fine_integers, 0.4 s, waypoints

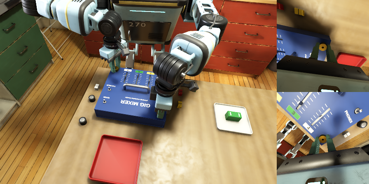R 435 -131 907, 0 1 -100, 83 -55 -1, 23. L 662 64 909, -1 0 -100, 99 -13 -1, 24. Base. Camera 1013 -10 1420, -65 -2 -76, -5 100 2
43546,-13114,90705,-27595,-14848,-18,2323,66221,6444,90911,-23591,-20645,59,2376,0,0,0

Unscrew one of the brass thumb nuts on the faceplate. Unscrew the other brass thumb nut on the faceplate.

43633,-13105,90695,-20135,-23957,-169,0,66224,6347,90814,-12068,-28914,34,0,4,-1,0
